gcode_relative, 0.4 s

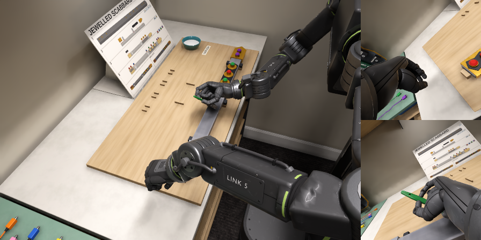R 455 100 118, 48 83 -29, 87 -48 5, 3, tips 16 27 90, 17 48 92, 5 38 53, -9 36 47, -18 35 42. L 433 431 127, 0 0 -100, -100 0 0, 4, tips 13 -31 104, 20 -48 105, 5 -48 105, -8 -34 55, -18 -33 49. Base. Camera 237 763 744, 28 -64 -71, -93 -37 -3

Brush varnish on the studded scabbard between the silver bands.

T1 G91 G1 X-0.1 Y44.7 Z-0.2 A0.0 B0.0 C0.0 S0.5
T1 M100 (thumb) 0.3 1.8 -1.0
T1 M100 (index) -0.4 -1.9 -1.9
T2 G91 G1 X0.0 Y0.0 Z0.0 A0.0 B0.0 C0.0 S3.8
